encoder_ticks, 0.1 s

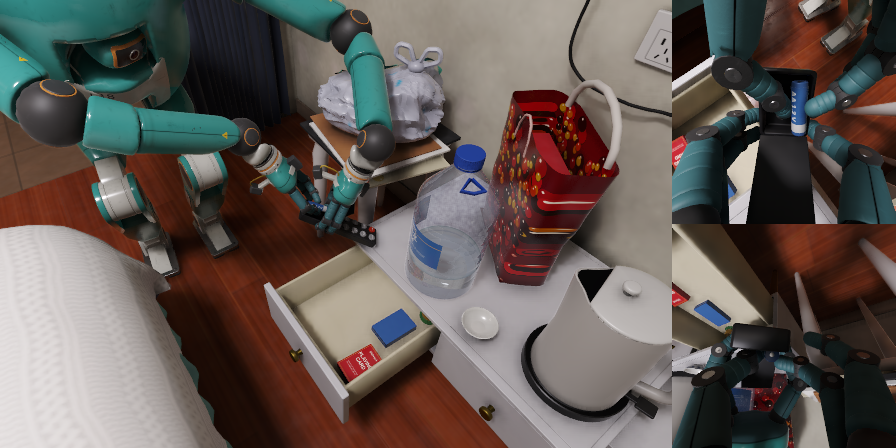R joints 117 6 -104 72 54 -36 -44, 447 278 431, 19 51 -84, -94 35 0, 22, tips 0 -27 146, 12 29 147, -12 -4 138. L joints 65 66 -40 82 93 -79 -14, 484 289 409, -27 -36 -89, -82 58 1, 43, tips 0 30 145, 12 -30 146, -12 -30 146. Torso joints 172. Camera 1076 -22 1086, -60 34 -72, 51 86 -2
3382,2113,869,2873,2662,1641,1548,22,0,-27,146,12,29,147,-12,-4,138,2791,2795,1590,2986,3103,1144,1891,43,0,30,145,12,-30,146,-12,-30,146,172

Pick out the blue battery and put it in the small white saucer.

3385,2114,871,2871,2669,1642,1543,8,0,-20,145,12,29,147,-12,-20,126,2790,2795,1590,2987,3103,1145,1889,29,0,-3,131,12,-3,137,-12,-3,137,172
